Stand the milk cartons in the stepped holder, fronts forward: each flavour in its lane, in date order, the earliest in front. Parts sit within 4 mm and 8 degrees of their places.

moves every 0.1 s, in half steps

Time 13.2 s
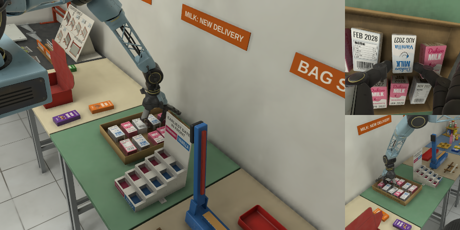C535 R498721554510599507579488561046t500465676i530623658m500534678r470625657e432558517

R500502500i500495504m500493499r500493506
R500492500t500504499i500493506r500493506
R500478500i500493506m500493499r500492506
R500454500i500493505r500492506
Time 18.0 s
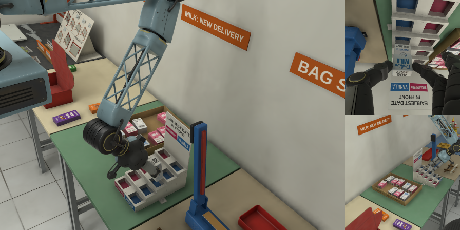C535 R496689445550576543436499577042t500467676i530595676m500531678r470595676e501543471

R502534502
R500530500
R496526498
R496514496
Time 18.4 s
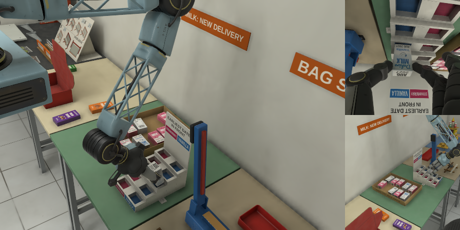C535 R496696445551574544436499577042t500467676i530595676m500531678r470595676e502550470

R494506496498500502500
R504506504492500512500
R514510512484500522500
R522512516480500526500
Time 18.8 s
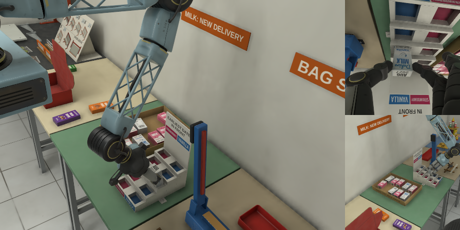C535 R496697445547579541436498577042t500467676i530595676m500531678r470595676e501545471

R522512514480500524500
R514506508488502516500
hold
R500498500
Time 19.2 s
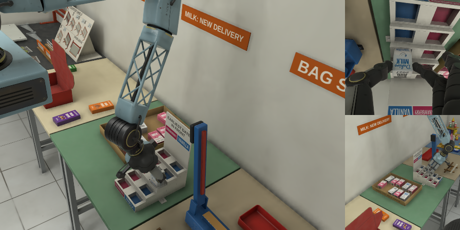C535 R499700447535588532437497577041t500467676i530595676m500531678r470595676e499536472

hold
Rt500506499m500490498
Rt500502500m500497500
R500498500t500499500m500501500
hold
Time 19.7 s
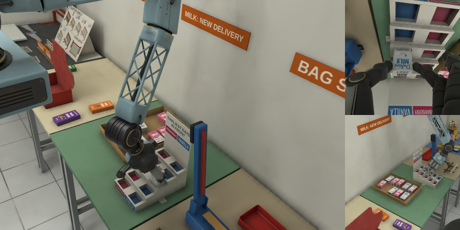C535 R499700447535588532437497577044t500466676i530595676m500532678r470595676e499535472

R502496498t500499500m500501500
R502486498t500499500
R500476500t500497500m500503500
R498458504500502502500t500495500i500511494m500505500r500511494
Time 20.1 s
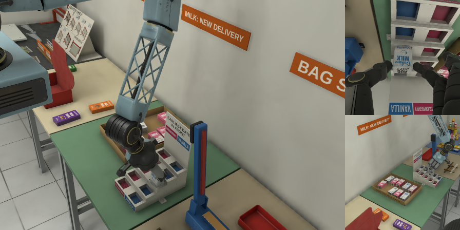C535 R500697447535588532437497577047t500464676i530595676m500534678r470595676e498532472

R498448510498508502500i500517491r500517491e488432498
R498452520496518504500i500517490m500502500r500517490e480428502
R494466532496526508500i500515490r500516489e470436512
R492478542498532510500i500513490r500513490
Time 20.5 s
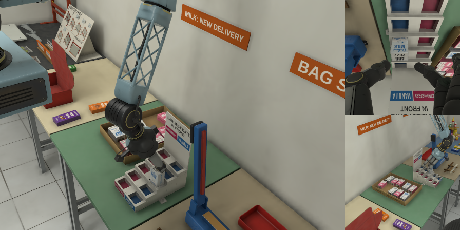C535 R499688451535590526446497584055t500460676i530613666m500538678r470614666e494518473

R492486548498536510500i500510492r500510492
R490492550496536512500i500507495r500506495
R490498550496536512500
R490502552498536512500
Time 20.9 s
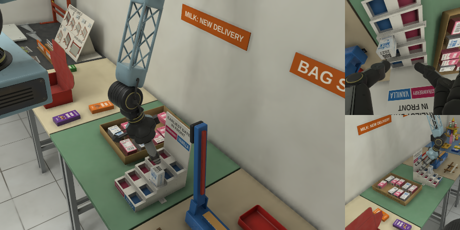C535 R497686461534593515470495595055t500460676i530624657m500538678r470624658e487510478

R490504552500534512500r500501499
R490506552502534510500
R488508552502534510500
R490510552502536512500
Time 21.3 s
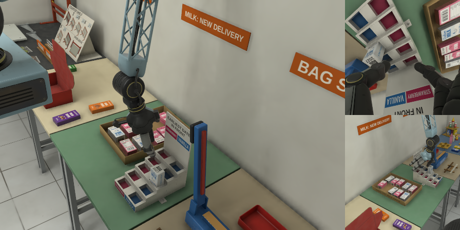C535 R495687472529595508496493600055t500460676i530625657m500538678r470625657e481507482

R490510552502536512500
R490512552504534512500
R490512552504534510500
R490514552504534510500
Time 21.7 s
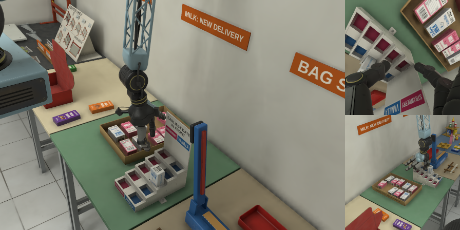C535 R493690483523597503523492597055t500460676i530625657m500538678r470625657e477507486

R490516552506534510500
R490518550506534510500
R490518550508536510500
R490520550508536508500
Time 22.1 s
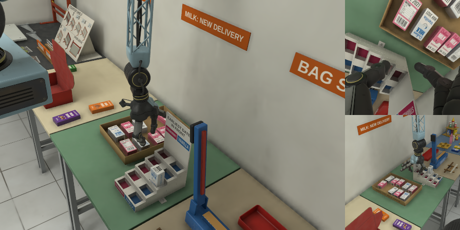C535 R491694494516599502548491587055t500460676i530625657m500538678r470625657e475510489

R490522548508534508500
R490526548508534508500
R492530546510534506500
R492536544510534506500
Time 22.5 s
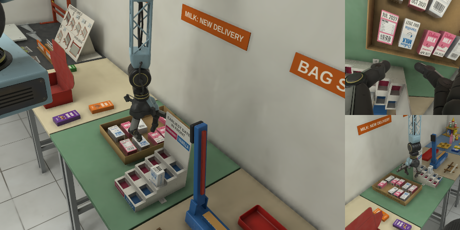C535 R488699504512599503569489571055t500460676i530625657m500538678r470625657e474515492

R492542538510532506500
R496548528508524504500e534552488
R498548516506514502500e534550486
R498530506e522532490
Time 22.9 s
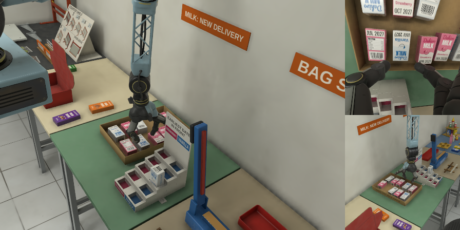C535 R487709510510599506581488557055t500460676i530625657m500538678r470625657e479526491

R500508502502502500500e512508492
Re508502494
hold
hold
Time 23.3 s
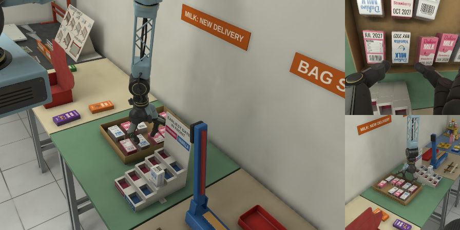C535 R487710511510599507582488556055t500460676i530625657m500538678r470625657e480527490

R498510500t500502500m500498500
R496518502500498500500t500501500
R496522504t500504499i500498502m500494499r500498502
R498522504t500501500i500500499m500499500r500500499
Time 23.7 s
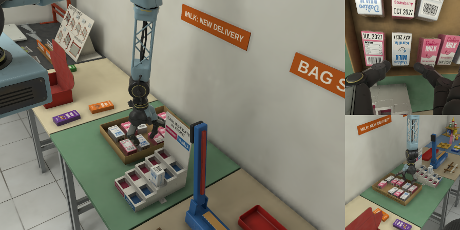C535 R487713511510599507582488557051t500461676i530624657m500536678r470625657e480530491

R498522500t500501500m500499500r500500499
R500522500t500504499i500499501m500494499r500499501
R500520500t500507499i500498502m500489498r500496504
R498520498t500508499i500494504m500486497r500493506
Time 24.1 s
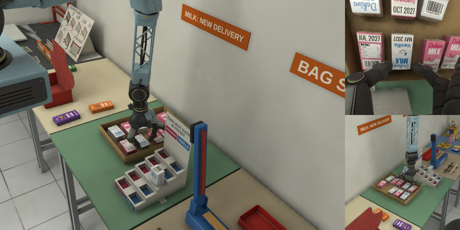C535 R487717511510599507582488557044t500465675i530621661m500532677r470624657e481534491

Rt500498501i500504496m500504501r500501499
Rt500496502m500506502r500504496
R500508500t500495502m500506502
Rt500495501m500505501
